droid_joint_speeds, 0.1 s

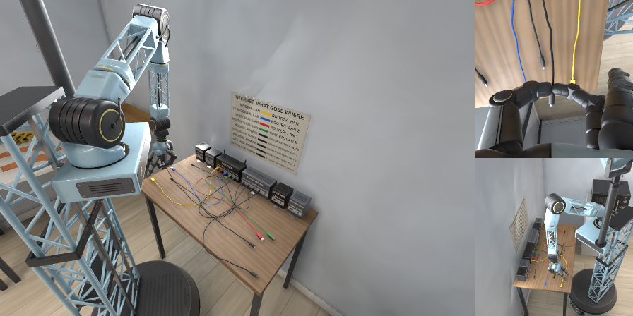R joints -67 57 9 122 -53 7 -81, 176 470 110, -5 -3 -100, -90 -43 6, 0, tips 0 -14 158, 30 107 171, 0 7 160, -30 104 172. Torso joints 770. Base. Camera 323 -640 881, 22 81 -55, 97 -23 5

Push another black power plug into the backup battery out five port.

[0.50, -0.19, 0.03, 0.23, 0.17, -0.02, -0.15, 1.00, 0.000, 0.000, 0.000, 0.000, -0.023, 0.018, 0.000, 0.000, 0.000, 0.000, 0.000, 0.000, -0.015, 0.000, 0.000, 0.00]
